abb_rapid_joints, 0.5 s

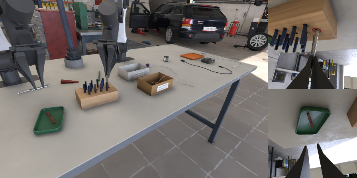R joints 12 -18 131 28 96 9, 364 -249 98, 64 2 -77, -1 100 2, 17. L joints 44 17 99 20 89 -1, 409 -35 98, 50 -49 -72, 70 71 0, 5. Camera 840 -310 318, -63 61 -48, 67 74 6
T_ROB_R: MoveAbsJ [11.9,-18.0,131.3,27.5,96.5,9.3], vmax, fine, tool0;
T_ROB_R: g_MoveTo 17.1;
T_ROB_L: MoveAbsJ [43.7,17.4,98.5,20.0,89.5,-0.8], vmax, fine, tool0;
T_ROB_L: g_MoveTo 5.0;

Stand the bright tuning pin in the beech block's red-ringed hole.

T_ROB_L: MoveAbsJ [43.7,18.6,97.5,20.5,89.3,-0.5], vmax, fine, tool0;
T_ROB_L: g_MoveTo 0.0;
